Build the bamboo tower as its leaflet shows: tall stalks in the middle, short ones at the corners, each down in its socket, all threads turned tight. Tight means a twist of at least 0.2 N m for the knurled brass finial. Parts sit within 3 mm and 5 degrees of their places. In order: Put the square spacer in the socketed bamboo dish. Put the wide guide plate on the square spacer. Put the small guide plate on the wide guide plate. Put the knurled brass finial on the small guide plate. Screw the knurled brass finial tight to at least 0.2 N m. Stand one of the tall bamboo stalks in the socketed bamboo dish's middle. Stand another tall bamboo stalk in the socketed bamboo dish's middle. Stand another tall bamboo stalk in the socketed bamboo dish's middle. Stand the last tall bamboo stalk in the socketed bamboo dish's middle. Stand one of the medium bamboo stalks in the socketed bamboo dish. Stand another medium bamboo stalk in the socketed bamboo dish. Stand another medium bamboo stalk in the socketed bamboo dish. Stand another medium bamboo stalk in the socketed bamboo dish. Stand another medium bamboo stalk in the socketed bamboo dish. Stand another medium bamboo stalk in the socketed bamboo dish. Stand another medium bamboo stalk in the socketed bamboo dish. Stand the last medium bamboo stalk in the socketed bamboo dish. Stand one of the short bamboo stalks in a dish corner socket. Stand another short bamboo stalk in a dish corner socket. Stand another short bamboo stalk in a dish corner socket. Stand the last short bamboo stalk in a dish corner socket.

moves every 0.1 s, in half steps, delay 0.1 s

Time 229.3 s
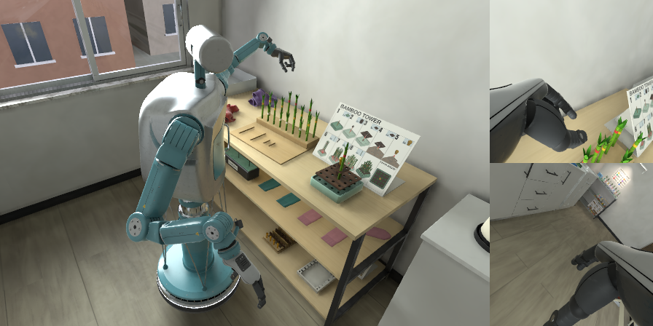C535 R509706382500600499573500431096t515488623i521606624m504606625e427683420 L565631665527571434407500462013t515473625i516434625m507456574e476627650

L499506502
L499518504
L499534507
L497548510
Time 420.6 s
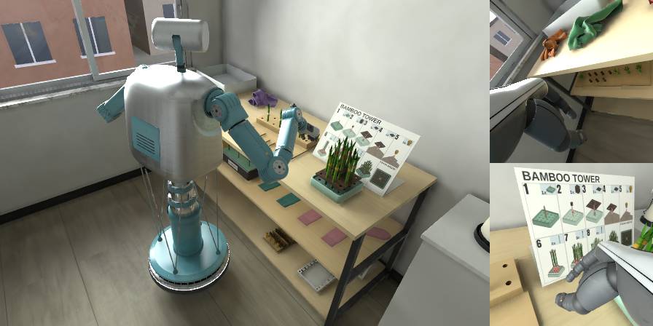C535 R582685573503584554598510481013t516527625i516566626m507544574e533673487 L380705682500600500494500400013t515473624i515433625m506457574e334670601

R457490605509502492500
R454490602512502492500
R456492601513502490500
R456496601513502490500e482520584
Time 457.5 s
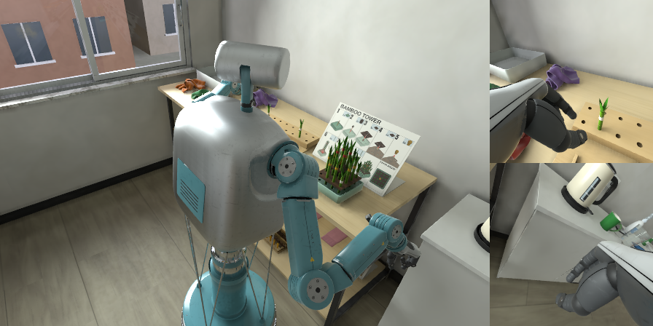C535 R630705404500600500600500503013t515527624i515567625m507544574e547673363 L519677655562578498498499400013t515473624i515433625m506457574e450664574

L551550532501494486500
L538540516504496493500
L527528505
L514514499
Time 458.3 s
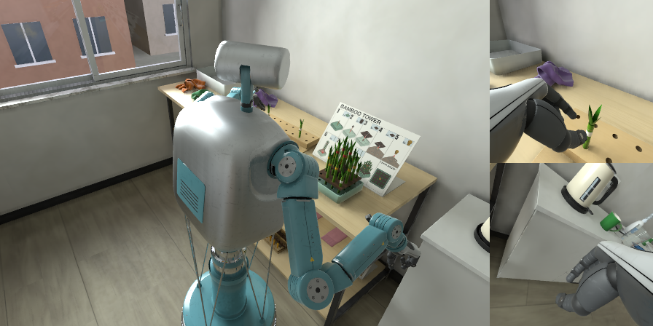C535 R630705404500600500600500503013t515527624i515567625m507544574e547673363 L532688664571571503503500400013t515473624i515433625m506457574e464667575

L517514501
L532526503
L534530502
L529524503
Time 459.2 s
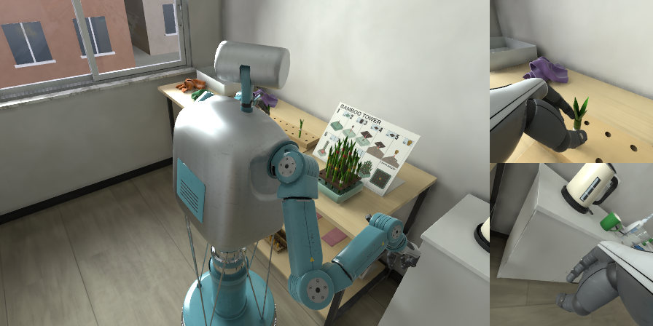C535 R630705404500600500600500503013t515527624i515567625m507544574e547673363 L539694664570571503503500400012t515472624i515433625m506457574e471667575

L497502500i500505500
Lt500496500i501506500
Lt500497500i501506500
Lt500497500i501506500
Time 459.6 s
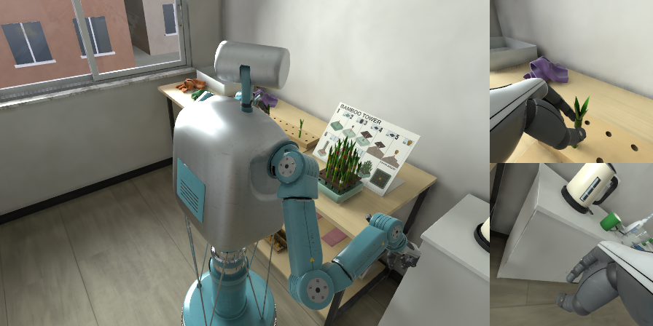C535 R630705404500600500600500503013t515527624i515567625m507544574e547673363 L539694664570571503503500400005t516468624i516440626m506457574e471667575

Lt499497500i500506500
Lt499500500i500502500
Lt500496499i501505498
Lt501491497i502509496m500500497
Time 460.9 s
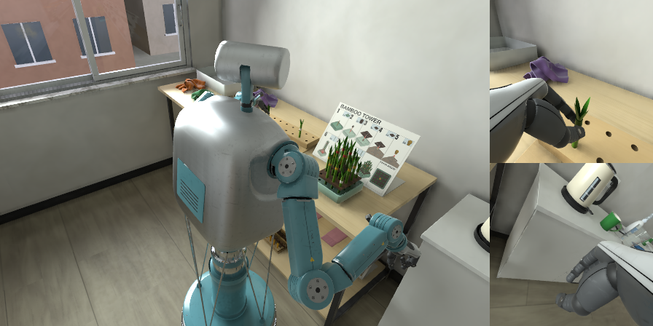C535 R630705404500600500600500503013t515527624i515567625m507544574e547673363 L539694664570571502503500400001t515466624i516445625m506456567e471667575

L500446500m500500497
L504432493
L512430463498502499500
L523442431498504499500m500499499e475514490
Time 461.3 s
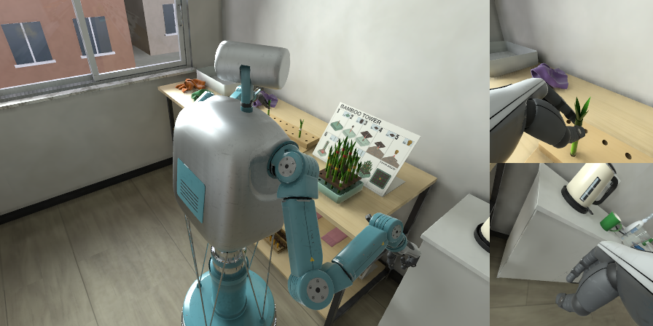C535 R630705404500600500600500503013t515527624i515567625m507544574e547673363 L539684664570571503503500400001t515466624i516445625m506456564e469666576

L532460407500506500500
L539476397500506500500
L541490391500506500500
L539494390500506500500
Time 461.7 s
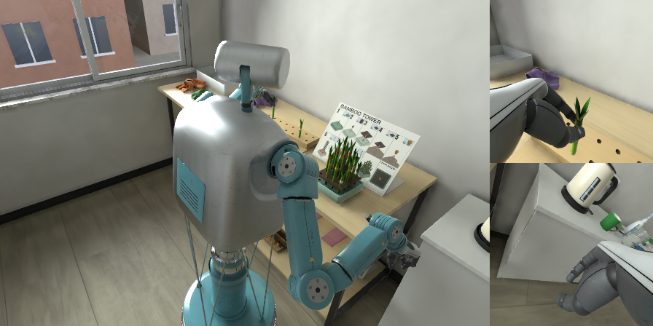C535 R630705404500600500600500503013t515527624i515567625m507544574e547673363 L545674646571571501501501400001t515466624i516445625m506455563e465671572

L539496390498508499500
L539496390497508500500
L541498391499508502500
L541496391500508500500
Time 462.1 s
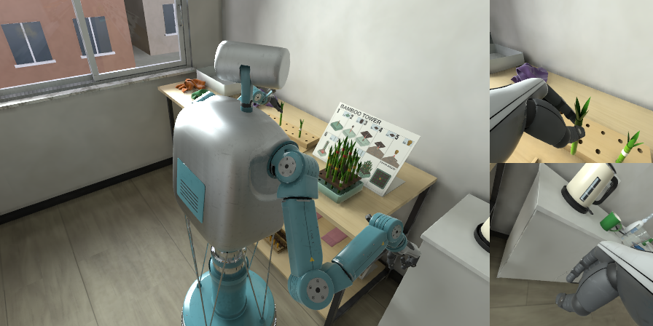C535 R630705404500600500600500503013t515527624i515567625m507544574e547673363 L554673623571571498496500400001t515466624i516445625m506455563e466678565

L539496390498508499500e520522473
L538496391498508499500e523520475
L540496393500508500500e530518473
L540496393499508502500
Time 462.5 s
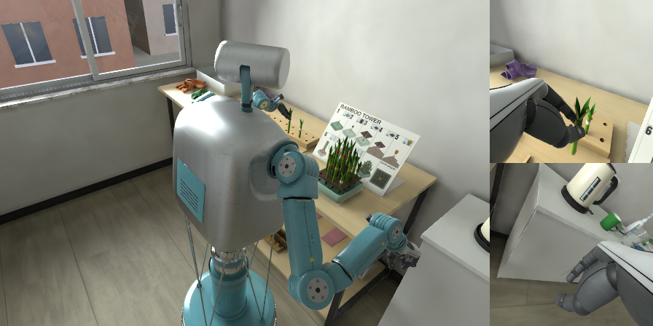C535 R630705404500600500600500503013t515527624i515567625m507544574e547673363 L562672600571570494492500400001t515466624i516445625m506455563e470683559

L540494393499506502500
L540496393500506500500
L540494393500508500500
L540492393500508500500e549508466
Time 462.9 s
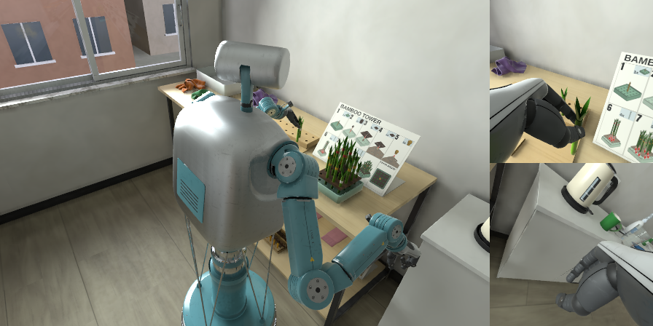C535 R630705404500600500600500503013t515527624i515567625m507544574e547673363 L571671577570571491487501401001t515466624i516445625m506455563e479687552

L538490391500506500500e551504470
L535492392500506500500t502489496i501510496e550492487
L531492391499506502500e547482503
L527492390499508502500e551484488
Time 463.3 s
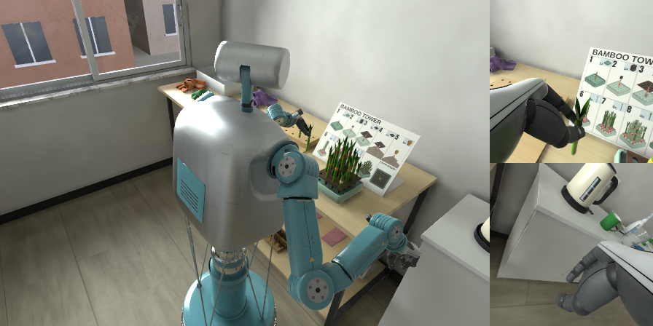C535 R630705404500600500600500503013t515527624i515567625m507544574e547673363 L578670557570571489483501401001t515466624i516445625m506455563e490687546

L524496393e552496462
L524502398500506500500e546502450
L527514421e530504457
L527526445498504499500e513504469
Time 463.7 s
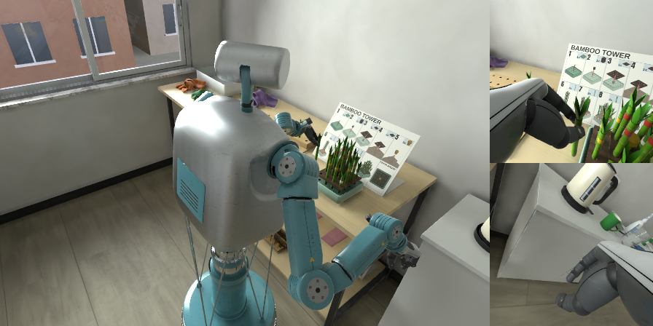C535 R630705404500600500600500503013t515527624i515567625m507544574e547673363 L585669531569571486479501402001t516466624i516444625m506455563e501686540

L521532471
L516528490
L510518498
L503510500
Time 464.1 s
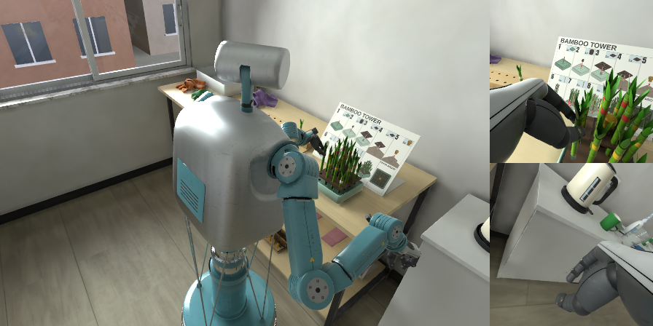C535 R630705404500600500600500503013t515527624i515567625m507544574e547673363 L590674523569571484477500403001t516466624i516444625m506455563e502687536

hold
hold
hold
L500502503
L501506506
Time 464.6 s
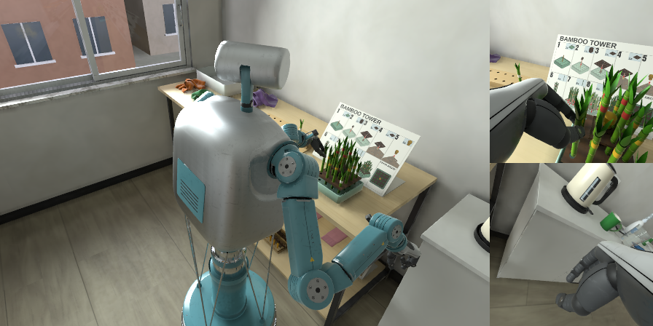C535 R630705404500600500600500503013t515527624i515567625m507544574e547673363 L590676523569570484477500403001t516466624i516444625m506455563e501687535

L502508507
L501510506
L499510502
L500510500
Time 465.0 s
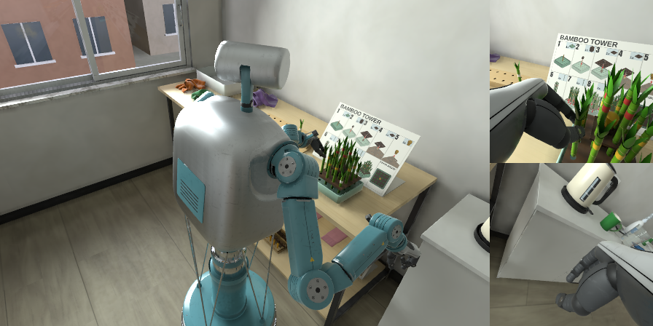C535 R630705404500600500600500503013t515527624i515567625m507544574e547673363 L590677524569570484477500403001t516466624i516444625m506455563e500687536

L500508500
L500506500
L500504500
L500504500
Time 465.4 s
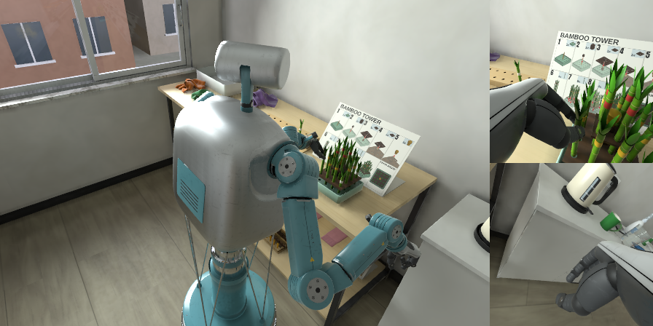C535 R630705404500600500600500503013t515527624i515567625m507544574e547673363 L590679525569571484477500403001t516466624i516444625m506455563e499688536

L500506500
L500508500
L500510500
L500512500
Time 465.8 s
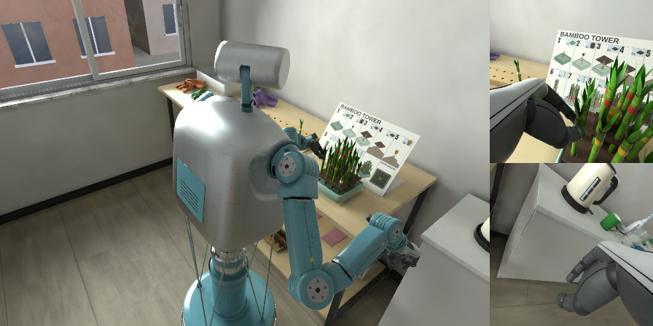C535 R630705404500600500600500503013t515527624i515567625m507544574e547673363 L590680525569571484477500403001t516466624i516444625m506455563e498688536

L500512500
L500512500
L500512500
L500512500
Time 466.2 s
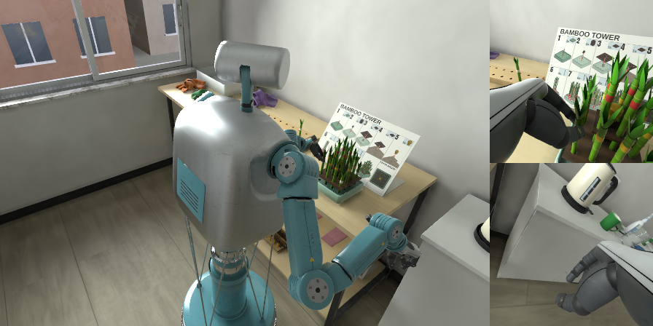C535 R630705404500600500600500503013t515527624i515567625m507544574e547673363 L590683524569570484477500403001t516466624i516444625m506455563e496689536

L500512500
L500512500
L500512500e498500506
L500512500e498498506
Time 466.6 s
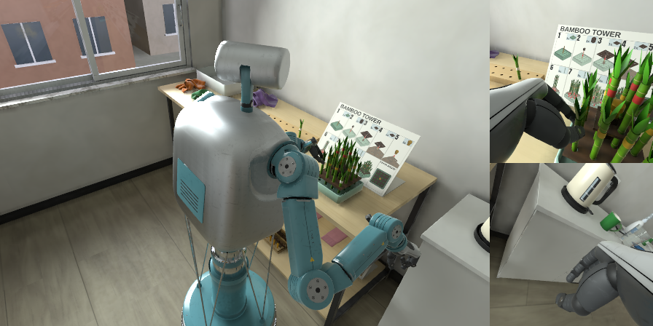C535 R630705404500600500600500503013t515527624i515567625m507544574e547673363 L590685525569571484477500403001t516466624i516444625m506455563e495690535

L500510500
L498512499
L498512499
L500512500
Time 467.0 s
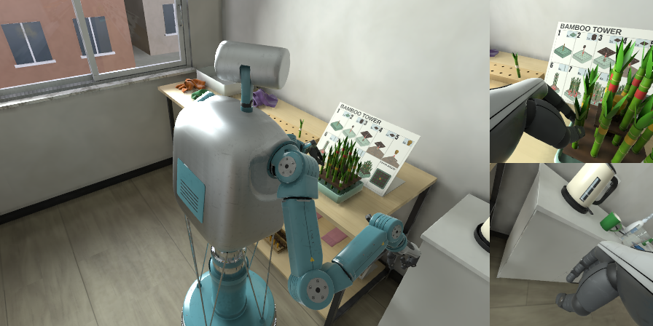C535 R630705404500600500600500503013t515527624i515567625m507544574e547673363 L590688524569570484477500403001t516466624i516444625m506455563e494690536

L502512501
L500512500
L500510500
L500510500
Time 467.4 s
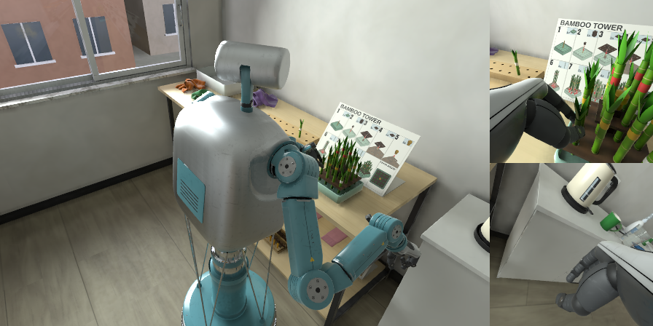C535 R630705404500600500600500503013t515527624i515567625m507544574e547673363 L590690524569570484477500403001t516466624i516444625m506455563e493690536

L500512500
L500512500
L500510500
L500506500
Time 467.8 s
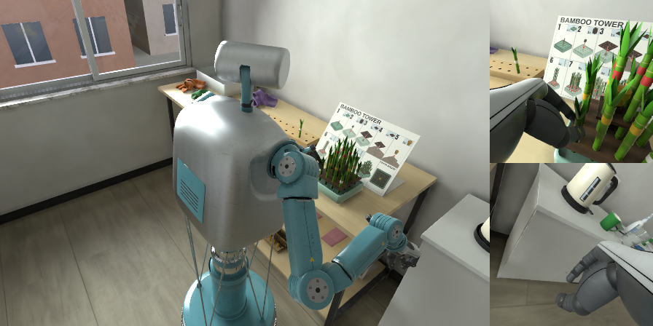C535 R630705404500600500600500503013t515527624i515567625m507544574e547673363 L590693524569571484477500403001t516466624i516444625m506455563e491691536

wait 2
Lt500492498i501507498
Lt500498499i500502499
Lt500501500i500499500
Lt500501500i500499500
Lt500502500i500498500
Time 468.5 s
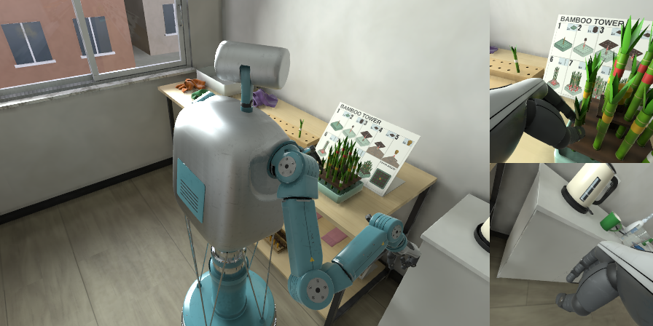C535 R630705404500600500600500503013t515527624i515567625m507544574e547673363 L590693524569570484477500403003t516467624i516443625m506455563e491691536

Lt500502500i500498500
Lt500507500i499491500m500500502
L500500500t500506500i499492500m500501505
Lt500503500m500501504
Lm500501507
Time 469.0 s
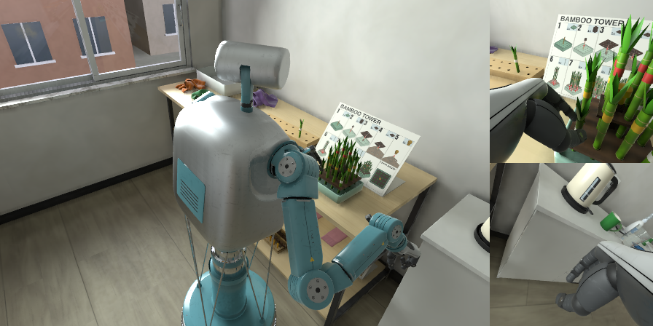C535 R630705404500600500600500503013t515527624i515567625m507544574e547673363 L590694524569571484477500403012t516473624i515436625m506456565e491691536

L497498500m500500504
L487490503m500499504
L476480506m500500502
L464470515m500500502
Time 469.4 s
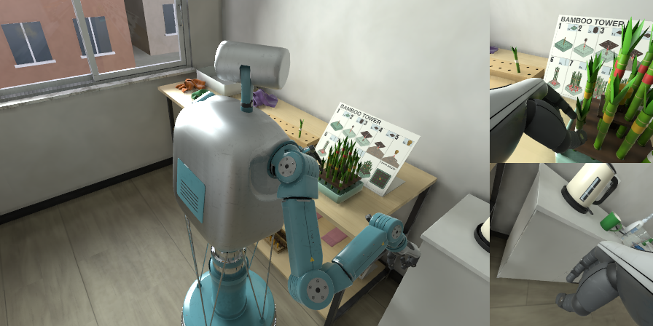C535 R630705404500600500600500503013t515527624i515567625m507544574e547673363 L589693525569570484477500403013t516473624i515434625m506456571e490691536

L456464528500502503500m500500502e479494532
L457468558496506507500m500500502e473486555
L464476587492510509500e465480570
L473486605491512511500e459474575
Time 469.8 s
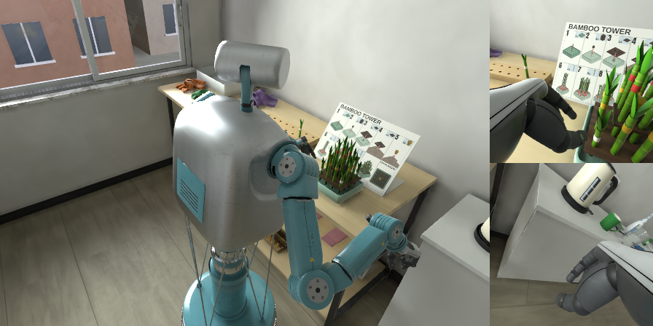C535 R630705404500600500600500503013t515527624i515567625m507544574e547673363 L581686531567572482475499403013t516473624i515434625m507456573e486690543

L479494613491512511500e457466574
L481496614491514511500e454460571
L479498613492514509500e454458565
L479498613492514506500e454458558
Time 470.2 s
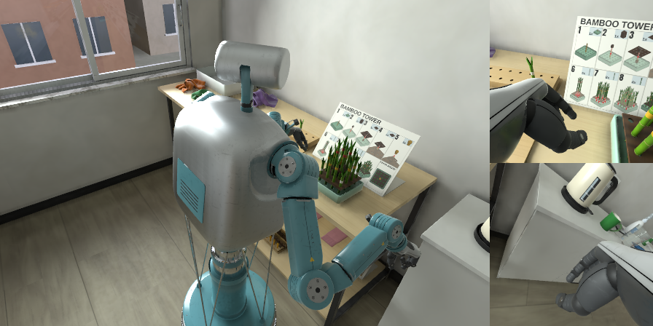C535 R630705404500600500600500503013t515527624i515567625m507544574e547673363 L575684554559575471467490406013t516473624i515434625m507457574e476683558

L481500611495514503500e455458551
L482498612497514500500
L482498612498514496500
L485498612501512493500
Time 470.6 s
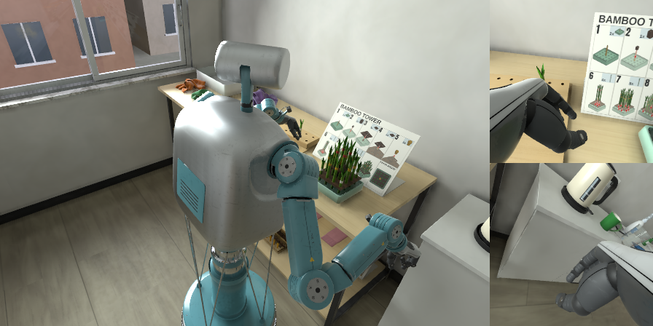C535 R630705404500600500600500503013t515527624i515567625m507544574e547673363 L571684577553576462457485411013t516473624i515434625m507457574e467674569

L486500611504512493500
L491500612506512489500
L496500611507512488500
L504502608507512488500
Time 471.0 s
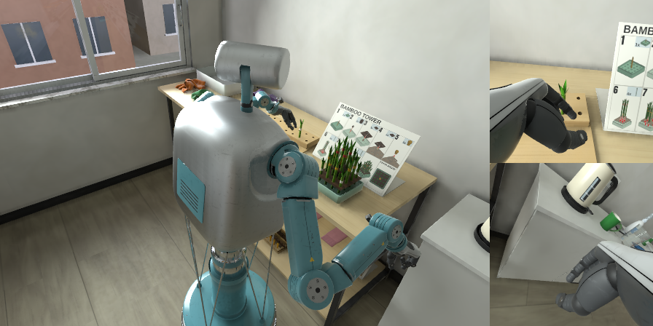C535 R630705404500600500600500503013t515527624i515567625m507544574e547673363 L568684601554573458448490415013t516473624i515434625m507457574e463667575

L516506596507512488500
L531514570508510491500
L541520539507508495500
L535520511504504498500
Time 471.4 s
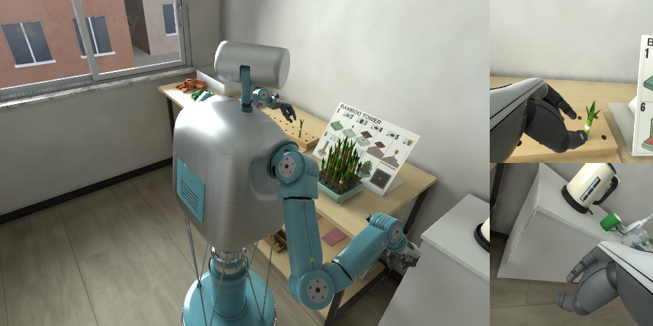C535 R630705404500600500600500503013t515527624i515567625m507544574e547673363 L570685621556570456440498420013t516473624i515434625m507457574e473663578

L523518498
L509512495
hold
hold
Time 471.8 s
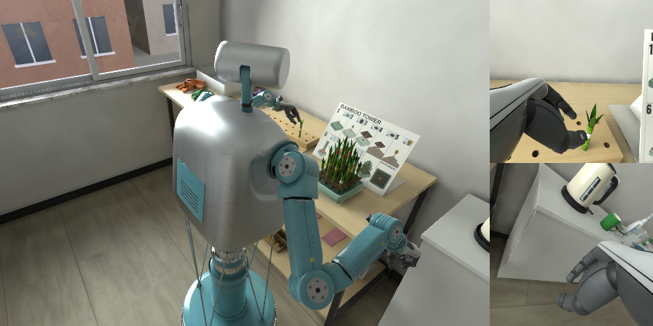C535 R630705404500600500600500503013t515527624i515567625m507544574e547673363 L576688622556571456439500421013t516473624i515434625m507457574e479663577

hold
L510514490
L521526481
L525530479
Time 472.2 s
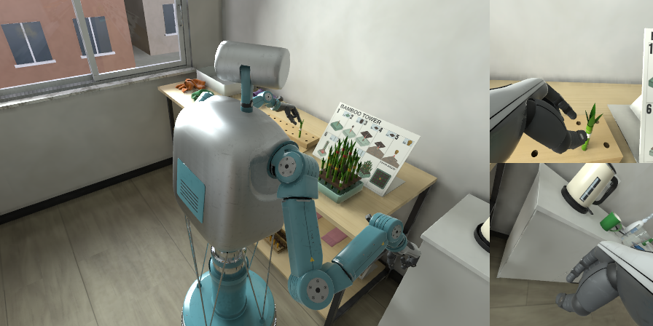C535 R630705404500600500600500503013t515527624i515567625m507544574e547673363 L576689621556571457439500421013t516473624i515434625m507457574e480664577

L521522484
L510512490
L504504495
hold
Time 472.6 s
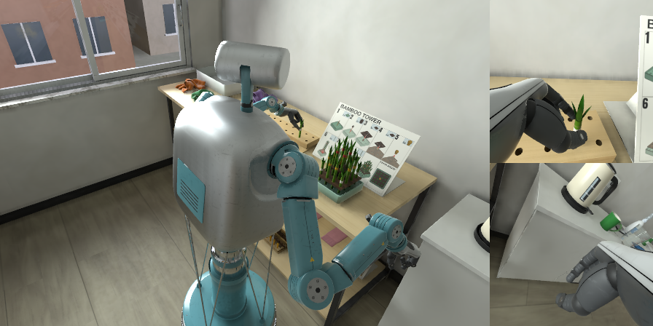C535 R630705404500600500600500503013t515527624i515567625m507544574e547673363 L581694618556571457439500421013t516473624i515434625m507457574e482666575

hold
Lt499497501i500505500
hold
L500500500t499496500i500505500
Lt500494500i501506500
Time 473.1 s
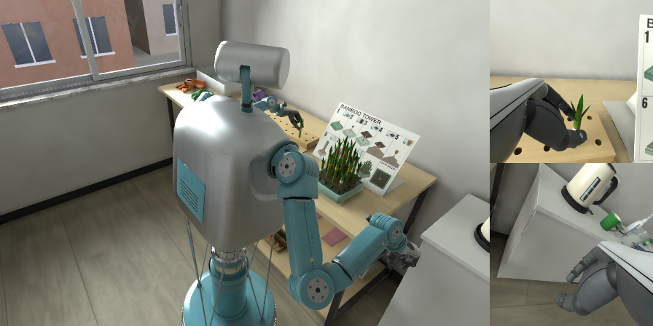C535 R630705404500600500600500503013t515527624i515567625m507544574e547673363 L581694618556571457439500421010t515471625i515437626m507457574e482666575

Li501505500
Lt501495500i501506500
Lt500497500i500503500
Lt500496498i500505498
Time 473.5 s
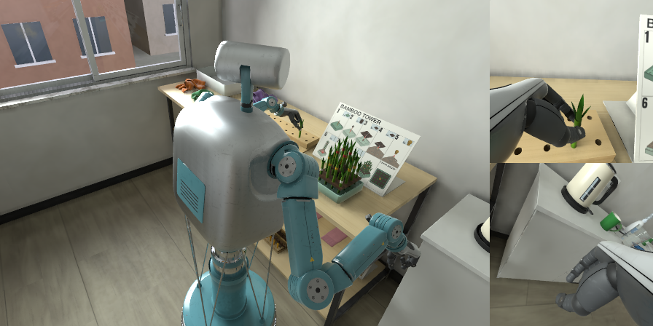C535 R630705404500600500600500503013t515527624i515567625m507544574e547673363 L581694618556571457439500421002t515467625i516442626m507457574e482666575

Lt500491497i501508497m500500497
Lt501488496i502511496
Lm500500497
Li502511496m500500497
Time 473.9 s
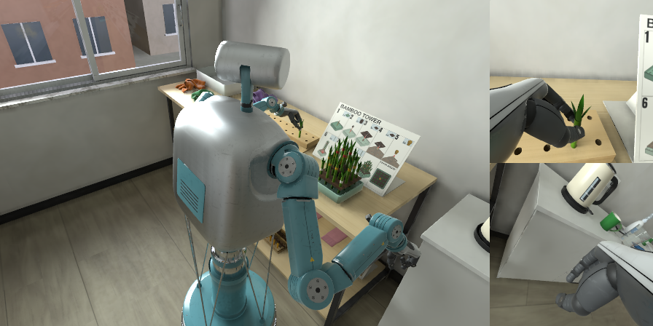C535 R630705404500600500600500503013t515527624i515567625m507544574e547673363 L581694618556571457439500421001t515465624i516443626m507456572e482666575

Lm500500497
Lm500500497
hold
Lm500500497
L500492500
L500478500
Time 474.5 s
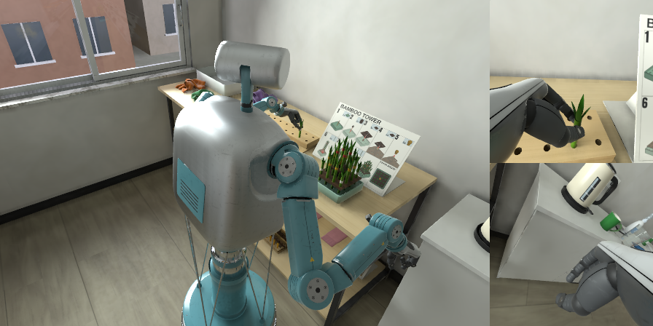C535 R630705404500600500600500503013t515527624i515567625m507544574e547673363 L581694618556571457439500421001t515465624i516444625m507456567e482666575

L500460500m500500497
L500442500
L507432485500506500500
L519430458500514500500m500499499
